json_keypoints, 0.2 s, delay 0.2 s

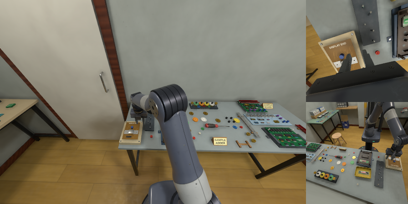R 511 257 902, 0 -1 -100, -1 -100 1, 36. Base. Camera 26 156 1504, 77 1 -64, 2 -100 0
{"arm": {"points": [510.9, 257.6, 1021.9, 511.7, 284.8, 901.7, 511.2, 228.8, 902.1]}, "base": [0.0, 0.0, 0.000]}

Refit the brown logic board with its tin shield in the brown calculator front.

{"arm": {"points": [500.9, 319.9, 1010.4, 501.5, 346.5, 890.5, 501.0, 293.5, 890.4]}}
